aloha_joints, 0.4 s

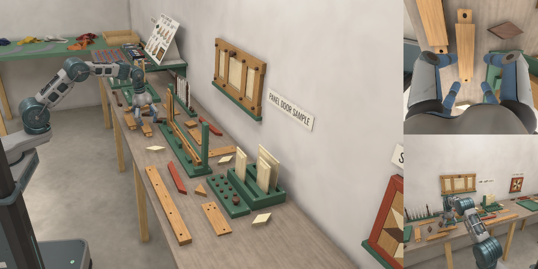R joints 48 15 45 66 3 61 55, 400 -601 81, 4 -14 -99, -51 -85 10, 81, tips 0 -50 158, 50 0 157, 0 49 158, -50 0 157. Torso joints 593. Base. Camera -1247 -681 888, 87 -12 -49, -13 -99 2
[0.843, 0.257, 0.781, 1.147, 0.056, 1.067, 0.953, 0.50, 0.000, -0.050, 0.158, 0.050, 0.000, 0.157, 0.000, 0.049, 0.158, -0.050, 0.000, 0.157, 0.593, 0.000, 0.000, 0.000]

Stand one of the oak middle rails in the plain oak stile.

[0.842, 0.253, 0.836, 1.129, 0.058, 1.066, 0.974, 0.50, 0.000, -0.050, 0.158, 0.050, 0.000, 0.157, 0.000, 0.049, 0.157, -0.049, 0.000, 0.157, 0.593, 0.000, 0.000, 0.001]
